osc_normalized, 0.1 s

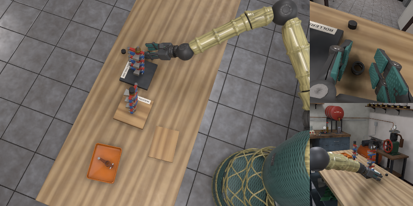R 965 -349 33, 87 -1 -50, -1 -100 0, 45. Camera 689 436 1364, 9 -36 -93, -94 -35 4

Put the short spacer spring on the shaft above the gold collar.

[0.004, -0.004, 0.001, 0.000, 0.000, 0.000, 0.20]
